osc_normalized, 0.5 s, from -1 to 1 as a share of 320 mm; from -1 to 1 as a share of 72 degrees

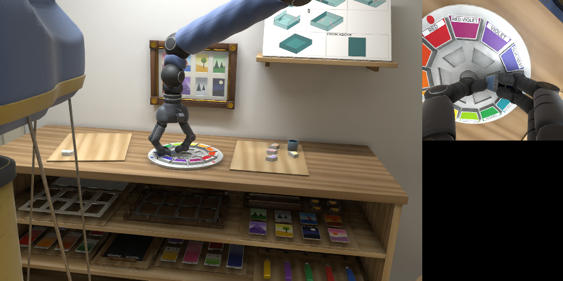R 600 -279 823, 0 1 -100, -50 86 0, 16, tips 0 -21 159, 15 18 160, -15 18 160. Base. Camera -689 -570 1263, 95 12 -29, 13 -99 3

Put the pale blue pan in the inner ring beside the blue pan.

[0.000, -0.001, -0.002, 0.000, 0.000, 0.000, 0.68, 0.000, -0.029, 0.007, 0.000, 0.025, 0.006, 0.000, 0.025, 0.006, 0.000, 0.000, 0.000]
